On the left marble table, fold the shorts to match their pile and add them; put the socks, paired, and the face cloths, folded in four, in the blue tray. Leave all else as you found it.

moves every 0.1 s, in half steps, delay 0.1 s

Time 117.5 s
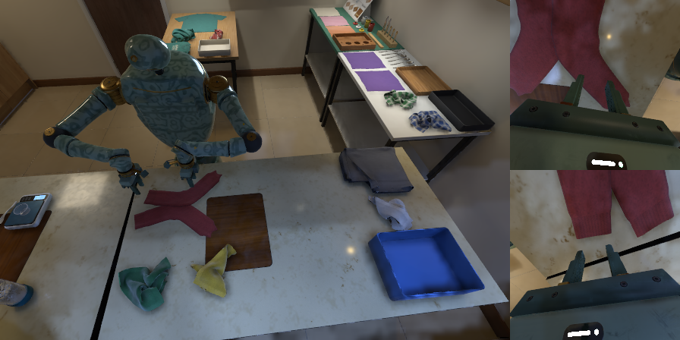C552 R362730406500600496498496400039e295667428 L427730419499600495501505600040e501672431

R533514510503488500500 L558514571506490501500
R531514512503490500500 L557514570506488501500
R526510511504492499500 L547512557504490499500
R518508507504494499500 L533508540503494498500
R508504504 L517504522
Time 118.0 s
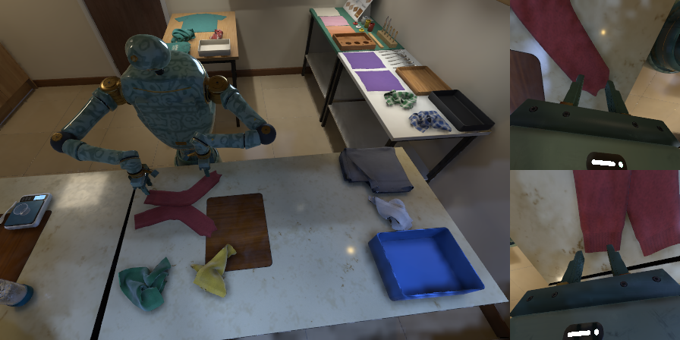C552 R370733408500600499507499400042e300669425 L440733435499600499492501600040e512673442

R502502503500498500500
L501500502
hold
R500498500
hold
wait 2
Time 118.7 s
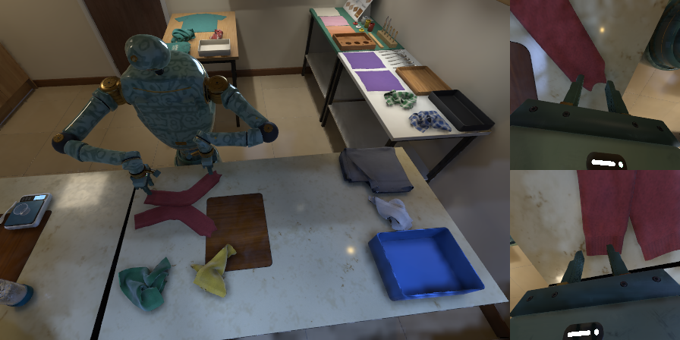C552 R371734408500600500509500400042e302670425 L442733438500600500491500600040e514673444

R500500500
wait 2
R500498500
R501502502 L498504501
R504512502 L495512504500500497500
R505522504 L493520508501500492500
R504528502 L490528510502500489500
R502530503 L492528509500500487500
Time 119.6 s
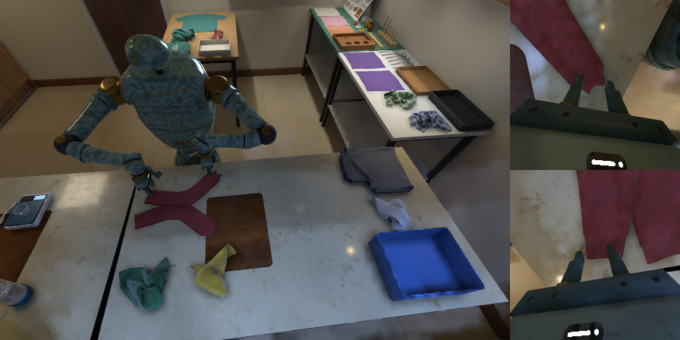C552 R372737408500600500509500400042e302671425 L441737439504600500491500600040e512675442

R502526503 L496526505500500490500
R501520502 L500520503501500494500
R501516502 L500516503
R501512502 L498512501
R500506500 L500508500
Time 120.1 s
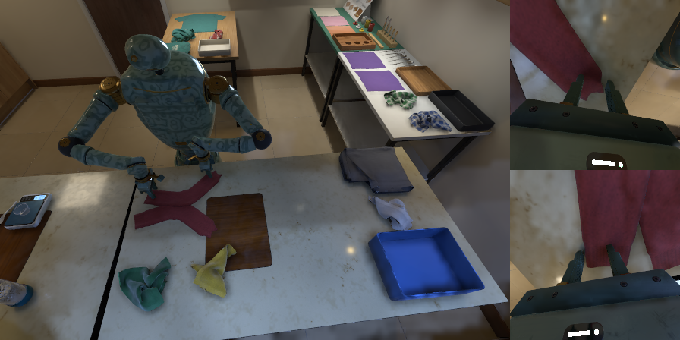C552 R372743409500600500509500400042e304676426 L440743440510599501491500600040e507679439

R500504500500500500497
hold
hold
R500502503
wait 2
R500502503500500500503
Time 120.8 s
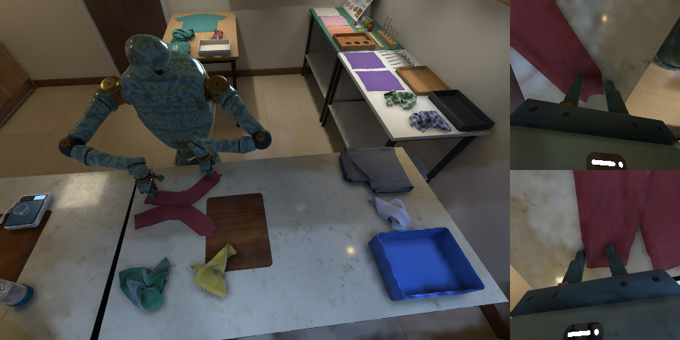C552 R372743408500600500509500400039e304676426 L441743440510600501491500600040e507679439

hold
R500502503502500499497
hold
R500502503501500502500
hold
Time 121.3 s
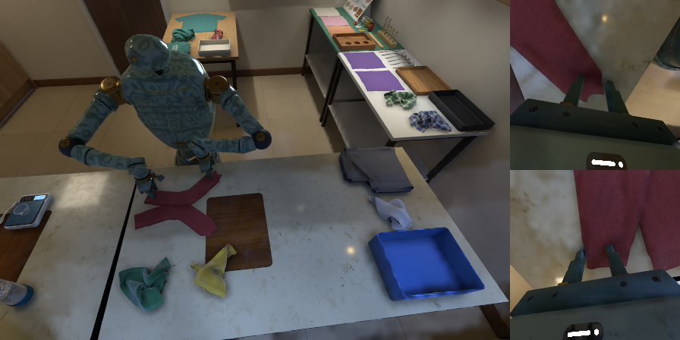C552 R372743409500600500509500400039e304676426 L441743440510600501491500600040e507679439

hold
R500504503 L498504501
R500506503502500499494 L500506500499500498495
R500506500
R499506498503500500490 L500504497500500500490
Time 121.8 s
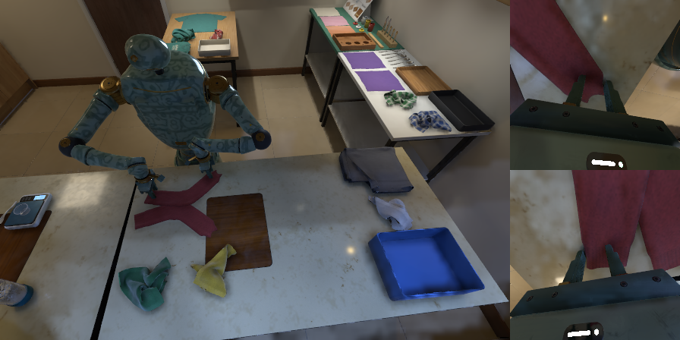C552 R372743408501600499509499400033e304676426 L441744440510599500491501600035e506679439

R499504498 L500504497501500502490
R499506498501500502490 L500504497502500499495
R500506497500500500490 L501504494e500508503
R500506497500500500495 L501504494500500500490e501508504
R500506497
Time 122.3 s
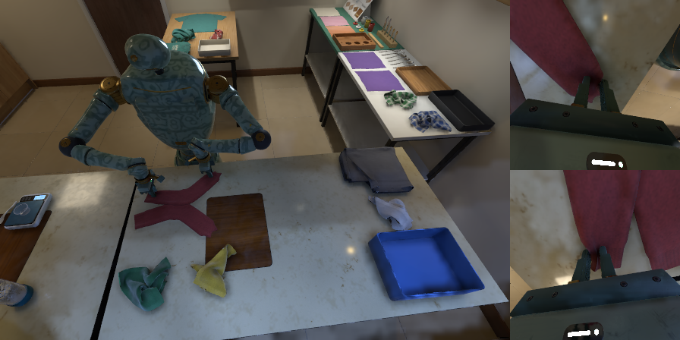C552 R372743407500600499509499400012e304676426 L440744439510599500491500600011e507680439

R500506497503500500495 L500504497500500500497
R499506496 L501504494
R499506496500500500495 L501504494502500499495
R499506496500500500500
R500506497 L502504496
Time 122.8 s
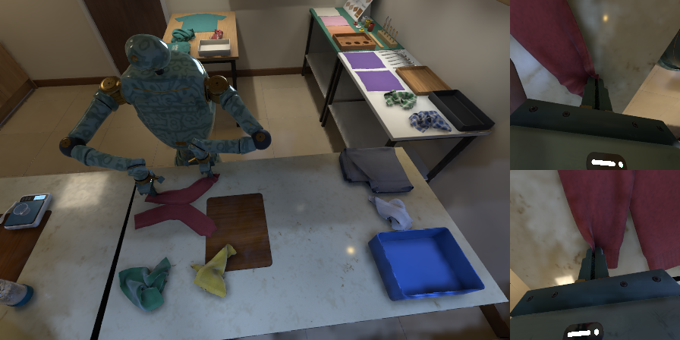C552 R372743407500600499509499400003e304676425 L441744438510599501491500600004e507680439

hold
R499506498
L500504497
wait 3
R499496498 L502494499
R499486498 L500482497
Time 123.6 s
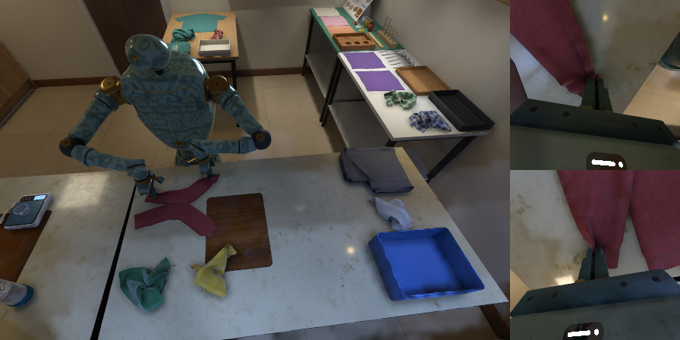C552 R372743406500600500509500400003e304676425 L441743437511599501491500600004e507679439

R499472496 L499468496
R499460496 L499458496
R499456496 L501452492
R500454493 L502450489
R498456491 L502450486
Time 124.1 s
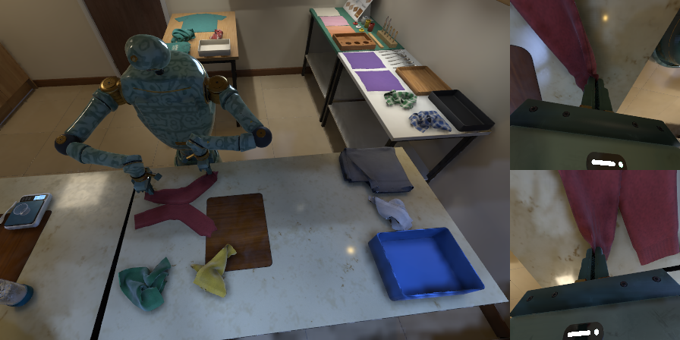C552 R372733405500600500509500400003e304669424 L441733435511599501491500600004e507671436

R498458491 L502454483
R498460491 L502458479
R497462490 L504460475
R497462490 L504460469
R498462487 L505462464
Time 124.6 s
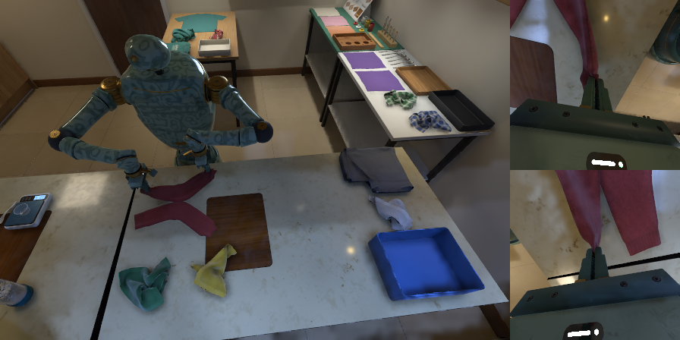C552 R372723402501600500509500400003e303662423 L442721429511599501491500600004e508662434

R496464488 L506464458
R496466488 L506466455
R496468485 L507468452
R495472484 L507472450498500501500e499492498
R496480485 L506480451e495500496
